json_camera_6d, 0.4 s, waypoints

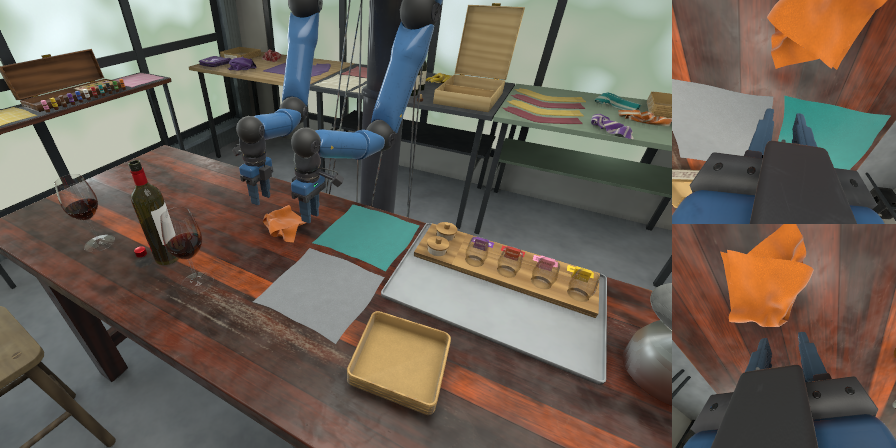R -239 -86 1190, 1 81 59, -53 51 -68, 40. L -75 -27 1088, 1 81 59, 53 -50 69, 30. Base. Camera 724, -1 -81 -59
{"right": {"position": [-0.239, -0.086, 1.190], "rotation": [0.851, 0.302, -0.431, -0.526, 0.507, -0.683], "gripper": 0.040}, "left": {"position": [-0.075, -0.027, 1.088], "rotation": [-0.851, -0.304, 0.428, 0.525, -0.502, 0.687], "gripper": 0.030}, "base": [0.000, 0.000, 0.000]}

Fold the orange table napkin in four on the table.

{"right": {"position": [-0.213, -0.077, 1.193], "rotation": [0.543, 0.491, -0.681, -0.839, 0.329, -0.433], "gripper": 0.037}, "left": {"position": [-0.069, -0.019, 1.079], "rotation": [-0.883, -0.271, 0.383, 0.469, -0.522, 0.713], "gripper": 0.030}, "base": [0.000, 0.000, 0.000]}
